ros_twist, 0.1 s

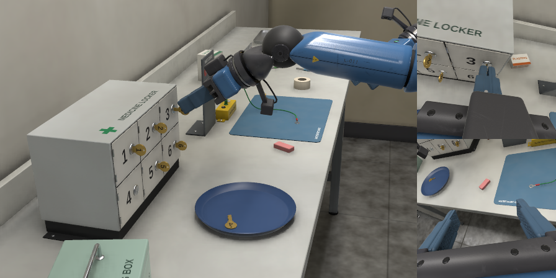R 375 -51 139, 72 42 -55, 36 -90 -22, 94. L 703 224 156, 84 -2 -55, -2 -100 0, 1. Camera 373 1197 526, 26 -88 -40, -96 -27 -3

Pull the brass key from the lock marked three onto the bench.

right_twist: {linear: {x: -0.002, y: 0.000, z: 0.000}, angular: {x: 0.00, y: 0.00, z: 0.00}}
right_gripper: {position: 0.094}
left_twist: {linear: {x: -0.059, y: 0.006, z: -0.001}, angular: {x: 0.03, y: 0.01, z: 0.00}}
left_gripper: {position: 0.000}
